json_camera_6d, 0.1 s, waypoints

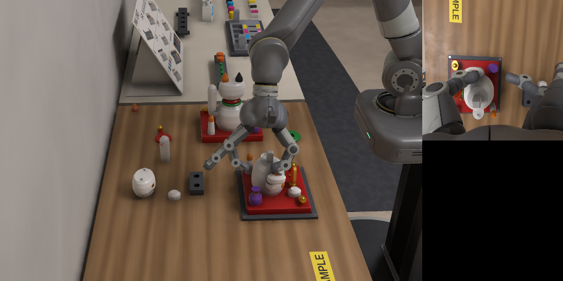R 116 71 1341, -6 99 14, -100 -5 -6, 51, tips 0 -38 160, 30 125 157, 0 36 163, -30 119 162. Base. Camera 904, 0 -84 -54
{"arm": {"position": [0.116, 0.071, 1.341], "rotation": [0.055, 0.146, -0.988, -0.997, -0.050, -0.063], "gripper": 0.051, "thumb": [0.000, -0.038, 0.160], "index": [0.030, 0.125, 0.157], "middle": [0.000, 0.036, 0.163], "ring": [-0.030, 0.119, 0.162]}, "base": [0.000, 0.000, 0.000]}

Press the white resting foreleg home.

{"arm": {"position": [0.116, 0.089, 1.351], "rotation": [0.051, 0.144, -0.988, -0.997, -0.049, -0.059], "gripper": 0.051, "thumb": [0.000, -0.038, 0.160], "index": [0.030, 0.125, 0.157], "middle": [0.000, 0.037, 0.163], "ring": [-0.030, 0.121, 0.160]}, "base": [0.000, 0.000, 0.000]}
